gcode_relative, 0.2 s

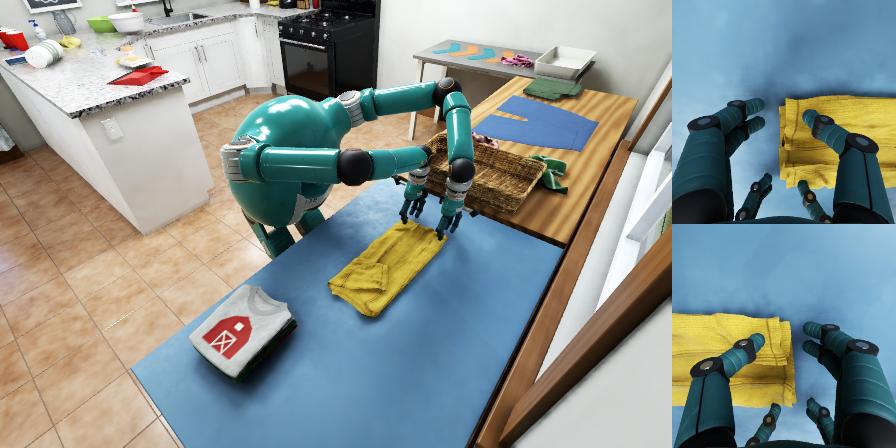R 407 180 808, 0 -5 -100, 1 100 -5, 42, tips 0 -30 146, 12 29 147, -12 29 147. L 541 188 808, 1 -4 -100, 0 -100 4, 42, tips 0 30 145, 12 -29 146, -12 -29 146. Base. Camera 838 -640 1574, -52 54 -66, 73 68 -3

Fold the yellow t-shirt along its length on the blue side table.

T1 G91 G1 X0.2 Y0.3 Z-6.3 A0.0 B0.0 C0.0 S42.3
T2 G91 G1 X0.2 Y0.0 Z-5.3 A0.0 B0.0 C0.0 S42.1
